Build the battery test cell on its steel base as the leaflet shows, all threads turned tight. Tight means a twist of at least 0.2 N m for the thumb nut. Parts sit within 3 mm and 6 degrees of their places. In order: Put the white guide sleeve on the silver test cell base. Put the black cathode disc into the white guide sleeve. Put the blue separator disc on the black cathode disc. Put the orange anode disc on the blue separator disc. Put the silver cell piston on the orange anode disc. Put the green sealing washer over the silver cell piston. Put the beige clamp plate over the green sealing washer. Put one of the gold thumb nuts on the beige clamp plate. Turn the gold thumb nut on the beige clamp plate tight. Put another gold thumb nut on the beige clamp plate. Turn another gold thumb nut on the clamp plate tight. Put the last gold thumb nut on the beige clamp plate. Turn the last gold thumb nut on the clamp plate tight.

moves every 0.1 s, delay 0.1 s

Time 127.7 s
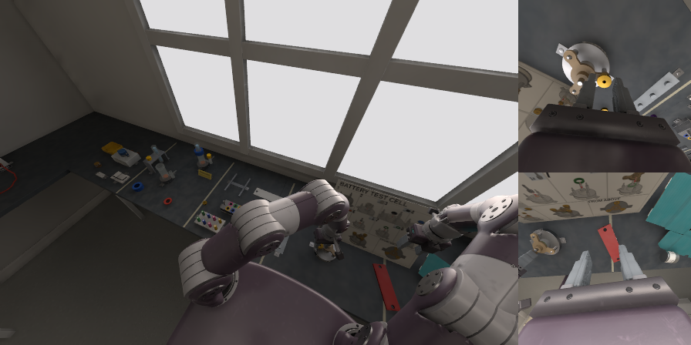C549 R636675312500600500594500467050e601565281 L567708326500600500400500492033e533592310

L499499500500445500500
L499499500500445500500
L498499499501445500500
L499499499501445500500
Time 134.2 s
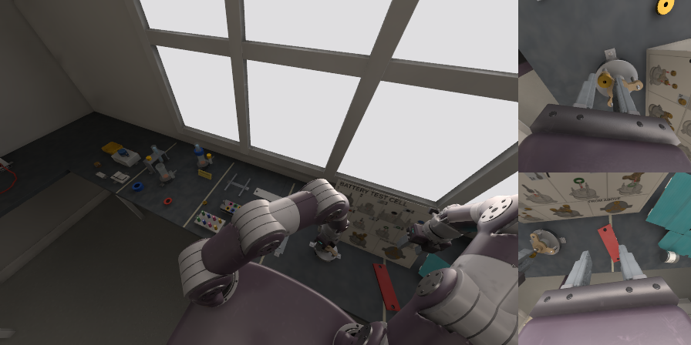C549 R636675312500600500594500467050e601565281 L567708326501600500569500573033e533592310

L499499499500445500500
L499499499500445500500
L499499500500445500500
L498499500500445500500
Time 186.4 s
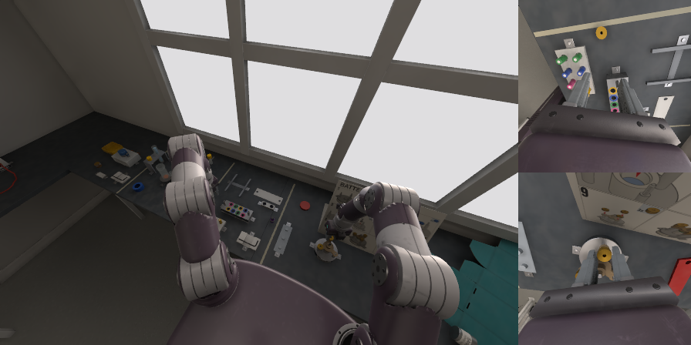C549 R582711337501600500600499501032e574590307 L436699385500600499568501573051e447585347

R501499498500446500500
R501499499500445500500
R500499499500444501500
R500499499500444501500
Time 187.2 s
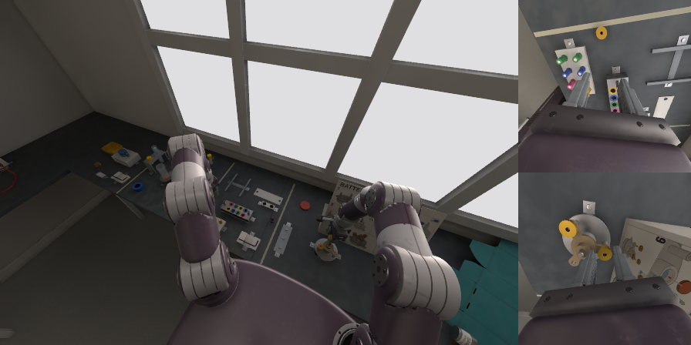C549 R582711337501600501502499600032e574590307 L436699385500600499568501573051e448585347

R501499499500445500500
R501499498500445500500
R500499498500444500500
R500499499500444500500
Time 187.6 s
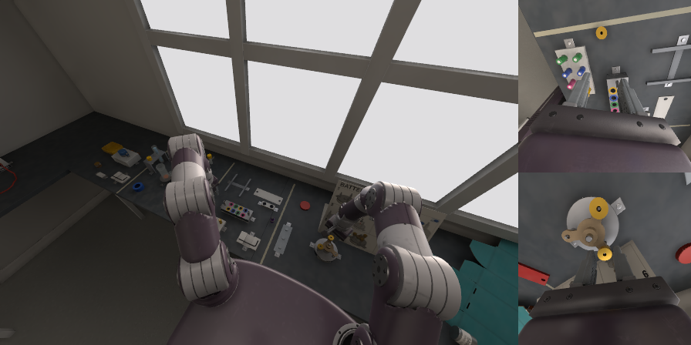C549 R582711337500600501429500571032e574589307 L436699385500600499568501573051e447585347

R500499499500445500500
R501500499500445500500
R501500498499444500500
R501499498499444500500
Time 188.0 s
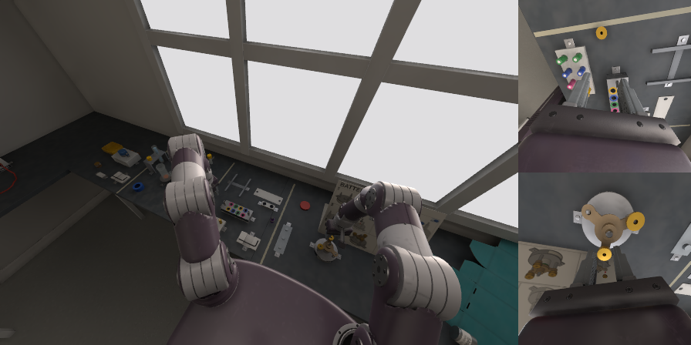C549 R582711337501600501400501498032e574589307 L436699385500600499568501573051e448585347

R500499499500445500500
R500499499500445501500
R500499499500444501500
R501499499500444500500
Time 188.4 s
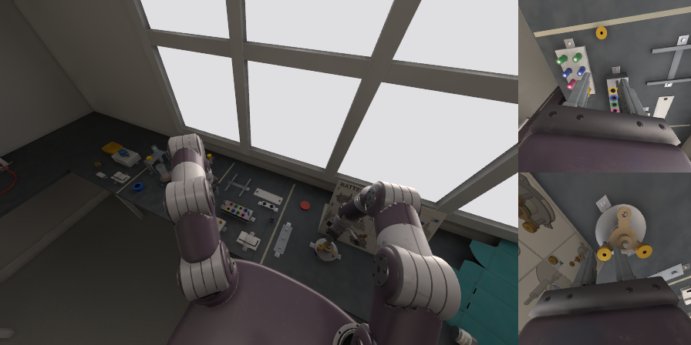C549 R582711337500600500433501426032e574589307 L436699385500600499568501573051e448585347

R501499499500445500500
R500499499500445500500
R500500499500445500500
R500500498500444500500
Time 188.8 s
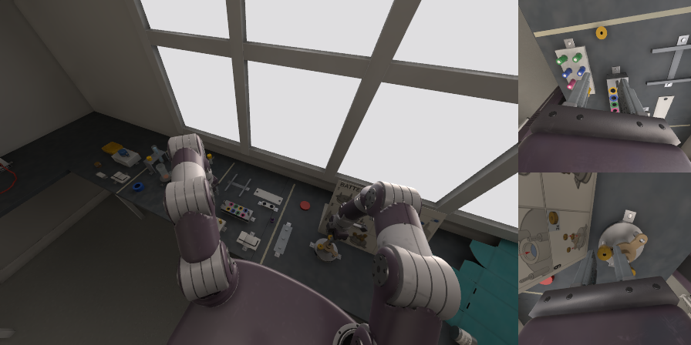C549 R582710337500600500507500400032e574589307 L436699385500600499568501573051e447585347

R501499498500444501500
R501500499500447501500
R501504499500460500500
R500507499501474500500
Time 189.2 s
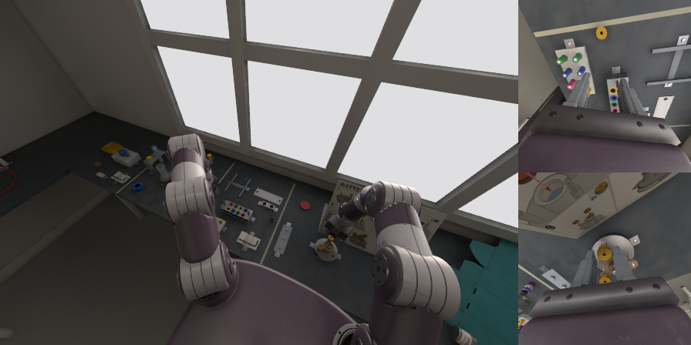C549 R582711337500600500576500436032e574590307 L436699385500600499568501573051e448585347

R500505499501487500500
hold
R501500498500500500500
R500499498500501500484
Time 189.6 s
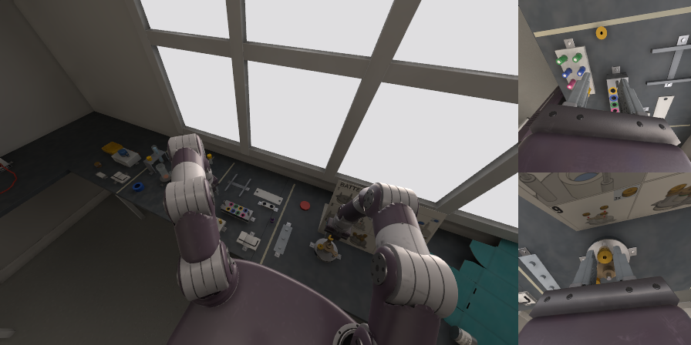C549 R582713337501600501590500456032e574591308 L436699385500600499568501573051e447585347

R500499499
hold
hold
R501499499500503500500
R501499499500522500490
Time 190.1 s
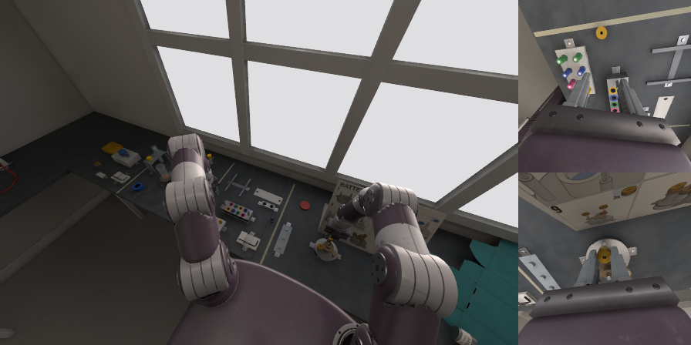C549 R582713337501600501590500456024e574592308 L436699385500600499568501573051e447585347

R501499499500542500500
R501499499501552500500
R501499499501554500500
R501499499500554500500
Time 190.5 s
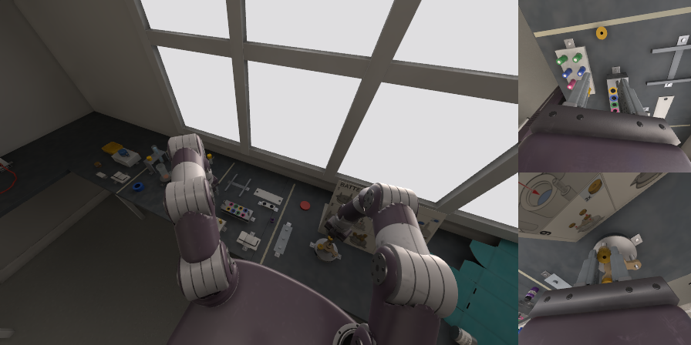C549 R582713337500600501557500418024e574592308 L436699385500600499568501573051e448585347

R501499499500554500500
R501499499500554500500
R501499498500554499500
R501499498500554499500
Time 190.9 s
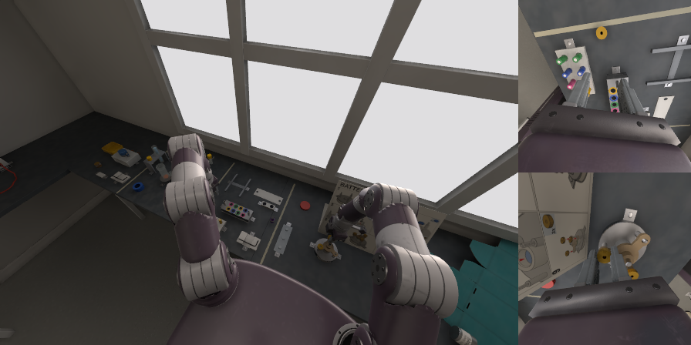C549 R582713337500600501482501402024e574592308 L436699385500600499568501573051e448585347

R501499498500554500500
R501499498500554500500
R501499498500554500500
R500499498500554500500
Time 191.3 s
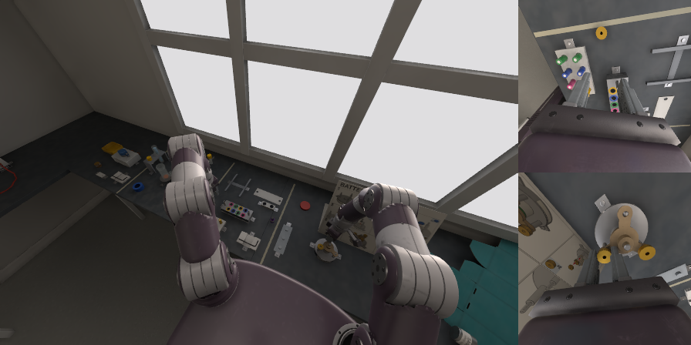C549 R582713337500600501418501443024e574592307 L436699385500600499568501573051e448585347

R500499498500555500500
R500499498500554500500
R500499498500554499500
R500499498500554499500
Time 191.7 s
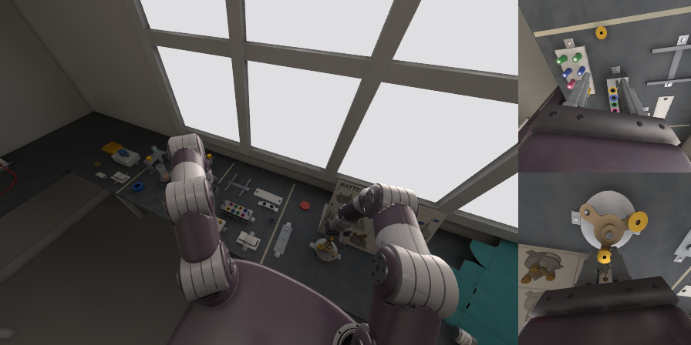C549 R582713337500600501402500518024e574592307 L436699385500600499568501573051e447585347

R500499498500555500500
R500499498501554500500
R500499498501554500500
R500499498500554500500
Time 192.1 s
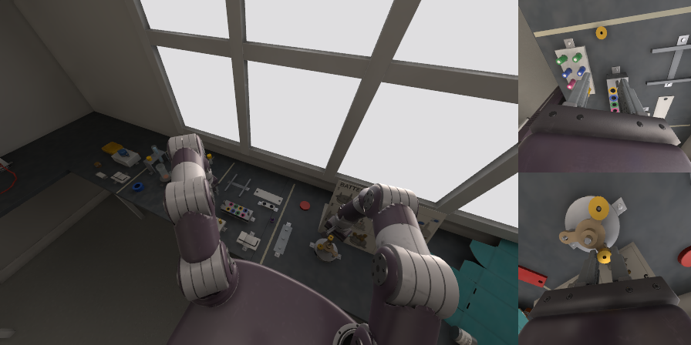C549 R582713337500600501444500583024e574592307 L436699385500600499568501573051e447585347

R500499498500554500500
R500498498500554500500
R500498498500554500500
R500498498500554500500
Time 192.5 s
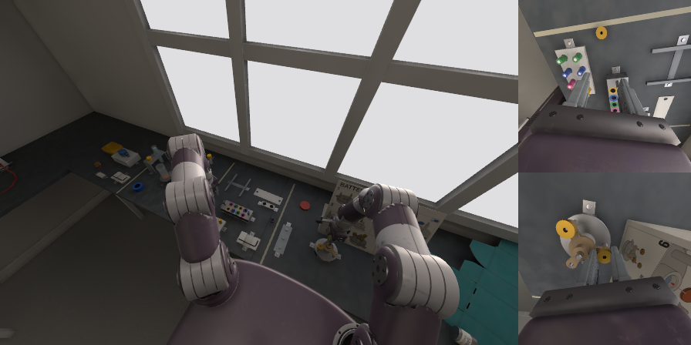C549 R582713337500600501519499598024e574592307 L436699385500600499568501573051e447585347

R500498499500554500500
R500498499500554500500
R500498499500555499500
R500498499500555499500
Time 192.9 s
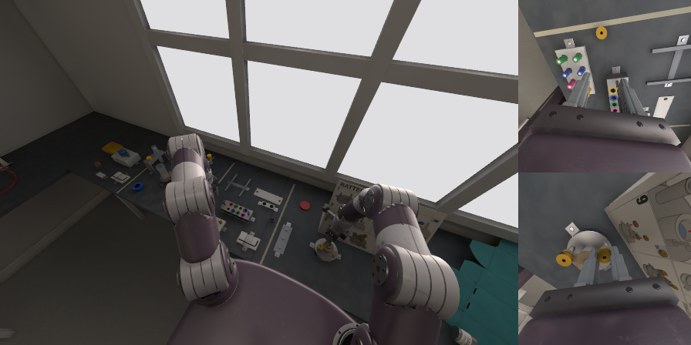C549 R582713337500600501583500556024e574592307 L436699385500600499568501573051e447585347

R500498499501551500500
R500498499501532500500
hold
hold
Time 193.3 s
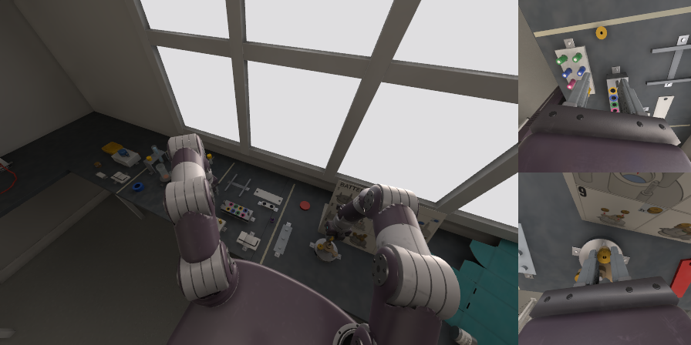C549 R582713337500600501600500493024e574592307 L436699385500600499568501573051e447585347

hold
hold
R500498499500500500510
R500498499500500500504
R500498498500499500500
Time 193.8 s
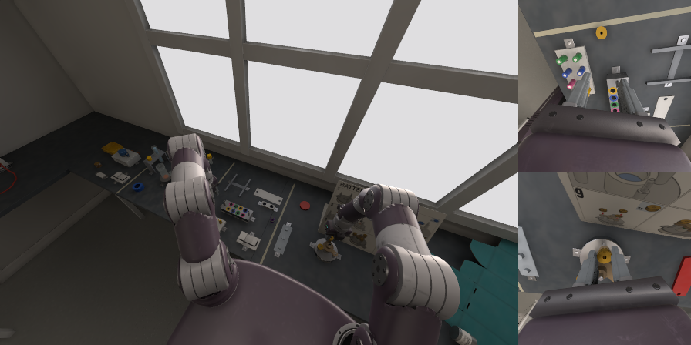C549 R582713337500600501600500491034e574592307 L436699385500600499568501573051e447585347

R501496498500492500500
R501493498500483500505
R501494499500468500500
R500497499500456500500
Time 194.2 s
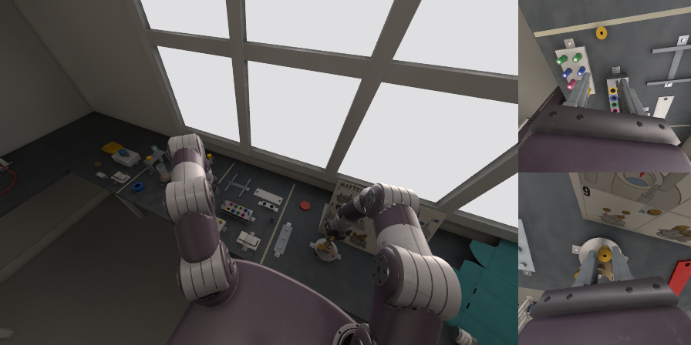C549 R582711337500600501600500503033e574591307 L436699385500600499568501573051e448585347

R500499499500449500500
R501499499500448500500
R501500498500448501500
R501500496499448501500
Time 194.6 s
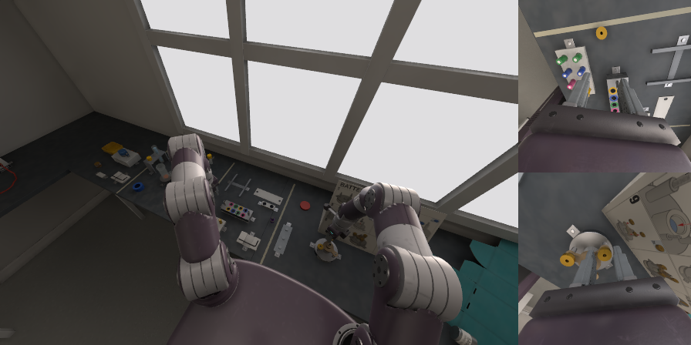C549 R582711337501600501575499566033e574590307 L436699385500600499568501573051e448585347

R501499498500448500500
R500499499500448500500
R500499499500447500500
R500500498500448500500
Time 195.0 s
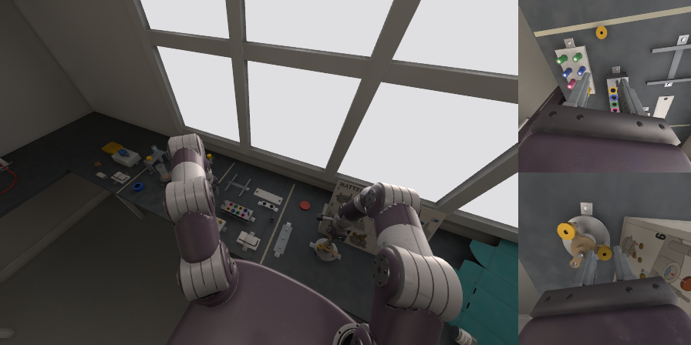C549 R582711337501600501509499600032e574590307 L436699385500600499568501573051e447585347

R501500497500448500500
R501499497499448501500
R501499498499448500500
R500499499500448500500
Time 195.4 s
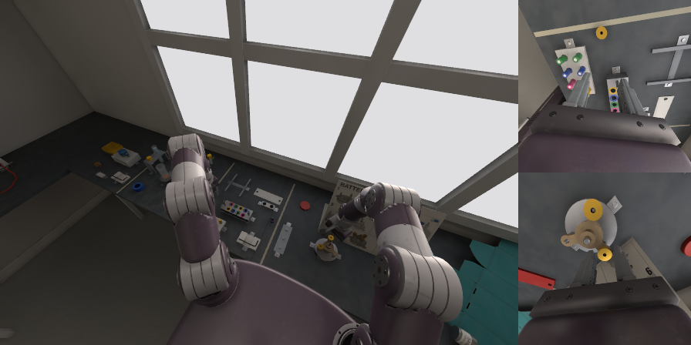C549 R582711337500600501438500578033e574590307 L436699385500600499568501573051e448585347

R500499499500448500500
R500500499500450500500
R501504499500461500500
R501508499500474500500
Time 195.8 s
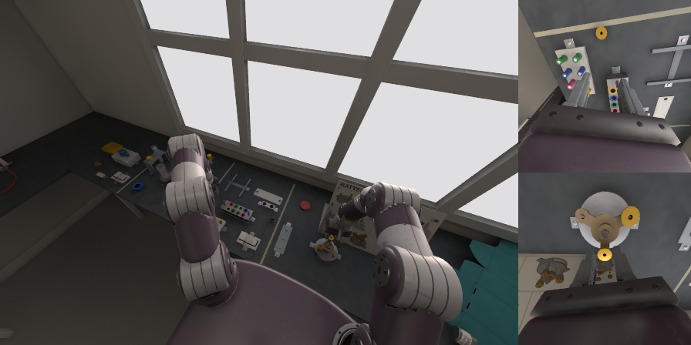C549 R582711337501600501401500516033e574590307 L436699385500600499568501573051e448585347

R501506499500488500500
R500501499500496500500
R500499498
R500499498500500500483
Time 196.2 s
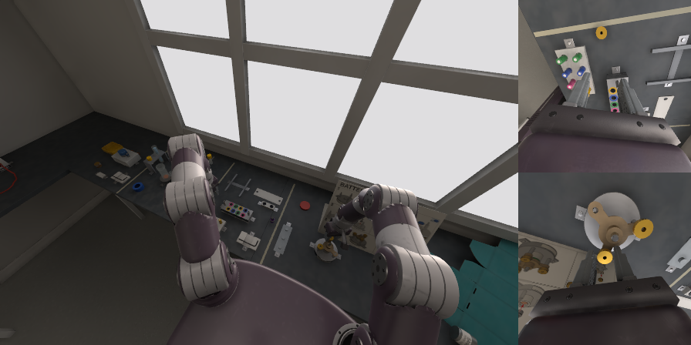C549 R582713337501600501400501491033e574592307 L436699385500600499568501573051e447585347

hold
hold
hold
R500499499500504500490
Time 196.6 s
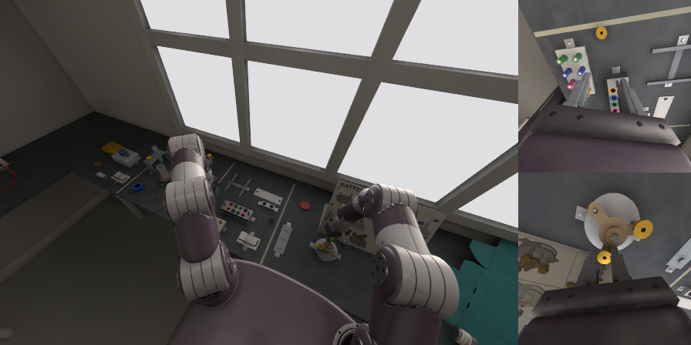C549 R582713337501600501400501491025e574592307 L436699385500600499568501573051e447585347

R500499499500523500490
R500499499500544500500
R500499499501555500500
R500499499501557500500
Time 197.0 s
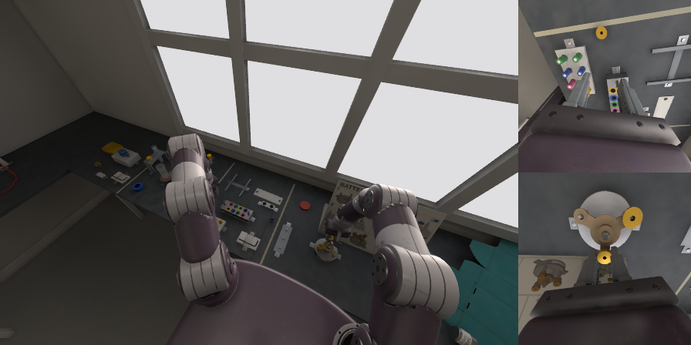C549 R582713337500600500406500533024e574592307 L436699385500600499568501573051e447585347

R501499499500557500500
R501499499500557500500
R501499499501558500500
R501499499501558499500
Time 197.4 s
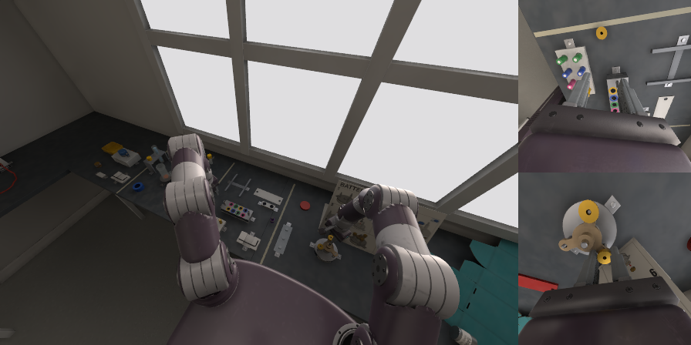C549 R582713337500600500461500592024e574592307 L436699385500600499568501573051e448585347

R501499498500557499500
R501499498500557500500
R501499498500557500500
R500499498501557500500
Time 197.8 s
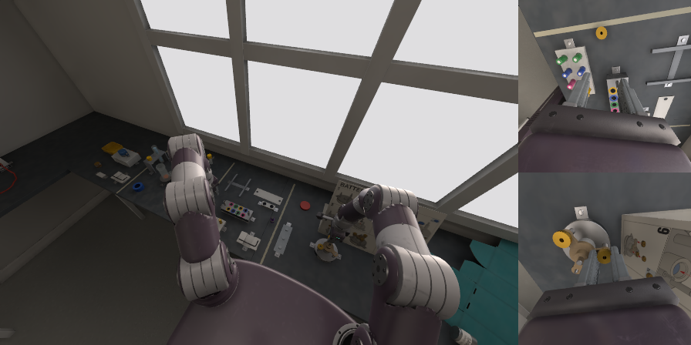C549 R582713337500600501542499591024e574592307 L436699385500600499568501573051e448585347

R500499498501558499500
R500499499500555500500
R500499499500535500500
R500499499500514500500
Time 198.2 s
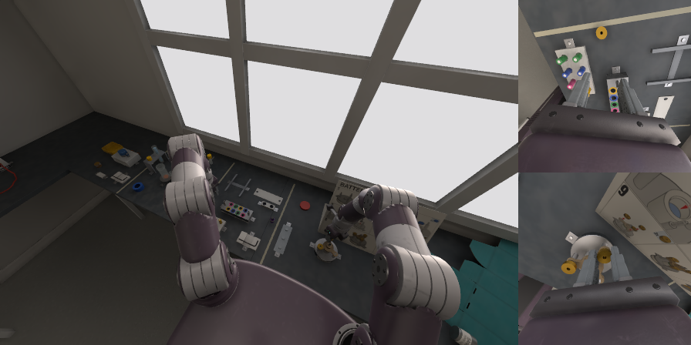C549 R582713337500600501593500536025e574592307 L436699385500600499568501573051e447585347

hold
hold
hold
R500499498500522500500
R500499498500540500500
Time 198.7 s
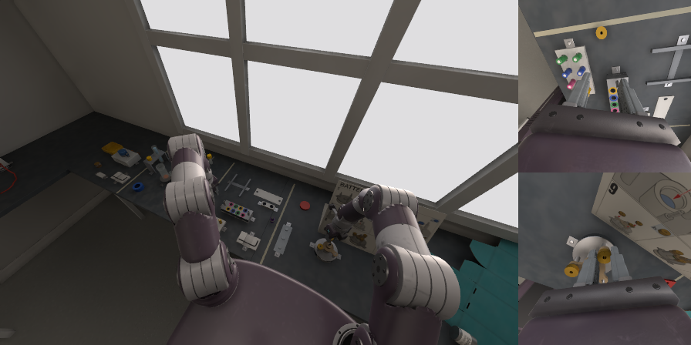C549 R582713337500600501595499531024e574592307 L436699385500600499568501573051e447585347

R500499498500532500500
hold
hold
hold
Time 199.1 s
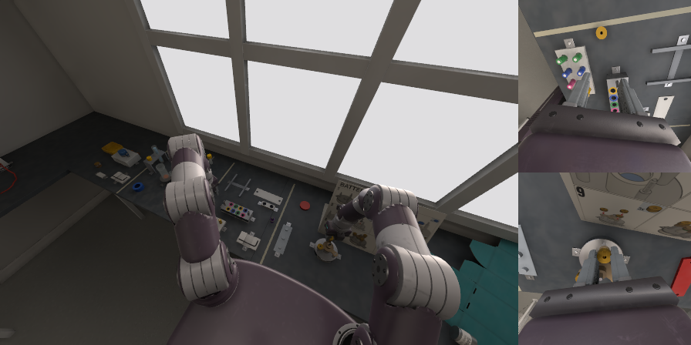C549 R582713337500600500600500493024e574592307 L436699385500600499568501573051e447585347

hold
R500499499500501500510
R500499499500501500505
hold
hold
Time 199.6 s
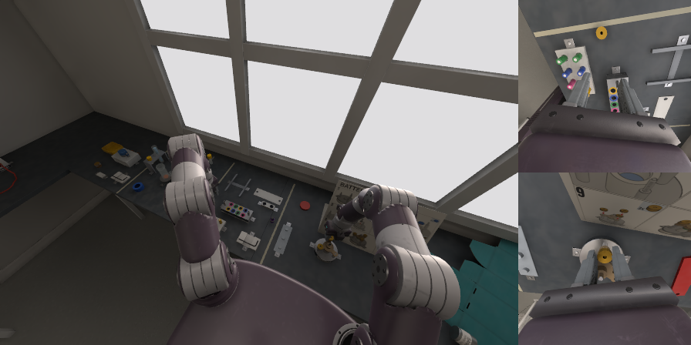C549 R582713337500600500600500492029e574592307 L436699385500600499568501573051e447585347

hold
hold
R501491499 L500497499501485500500
R501481498 L499495499501468500500
R503469497501502500500 L498494500500455501500
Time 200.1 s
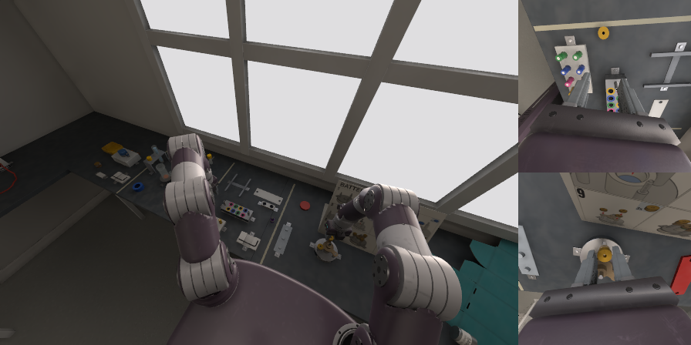C549 R582711337500600500600500492029e574591307 L436698385500600500557500582051e447585347

R507461494500505500500 L496494501500449501500
R519461486500508500500 L494496502500446501500
R532468478499509500521 L492497503500445500500
R541480471499509501500 L490499504500445501500
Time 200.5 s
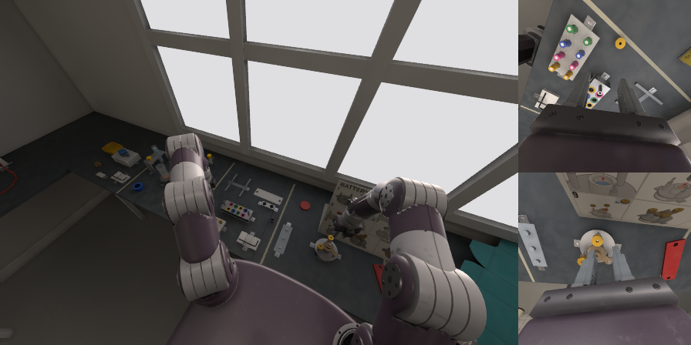C549 R588696333501600501599499484029e575579301 L434697387500600500487500599051e447584347

R545489469499508501500 L489500504500445501500
R547495469500507500500 L488502505500445501500
R547498468500507500500 L488503505501446501500
R547500468499507500500 L489503504501446501500
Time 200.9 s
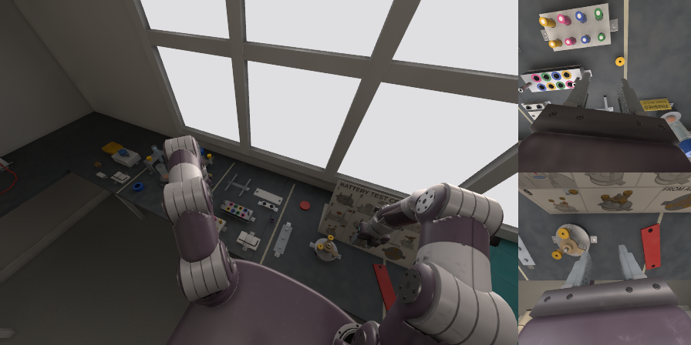C549 R606692321500600501596501473050e586573292 L428698389500600499420500559051e444587347

R546500468499507500500 L491503503500446501500
R546500468499507499500 L492504503500445500500
R547501468500507499500 L493505503501445501500
R548502468500507500500 L494506501501445501500
